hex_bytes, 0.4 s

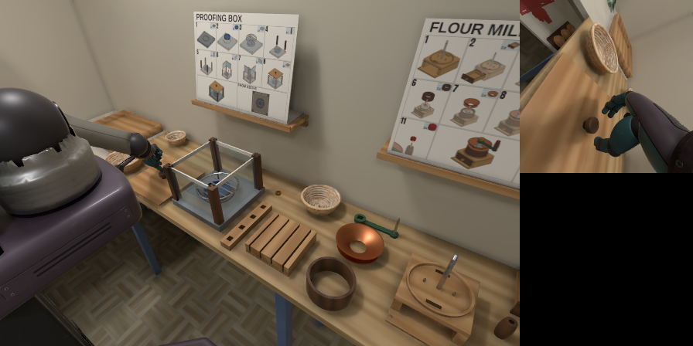R -450 635 945, 34 90 28, -61 -2 79, 46, tips 15 16 124, 24 77 125, 6 77 125, -10 40 66, -21 39 59. Base. Camera 702, -4 59 81, 100 6 0

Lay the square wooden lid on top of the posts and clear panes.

8507ED89B8008008009697F88308008007F08008007EC800800800800800800800800800800
